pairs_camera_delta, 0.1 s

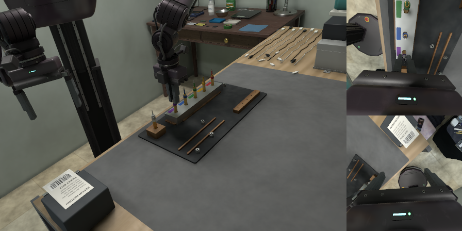R -303 -18 695, 24 88 42, -96 27 -1, 110. L 3 -57 927, 13 83 54, 72 29 -63, 12. Base. Camera 539, -13 -83 -54

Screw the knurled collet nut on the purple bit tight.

R: position x=+0 y=+0 z=+0 | L: position x=+0 y=+0 z=+0 rotation rx=+3.5 ry=+22.3 rz=+13.9 grip=-2 | base forward=+0 left=+0 turn_left=+0.0
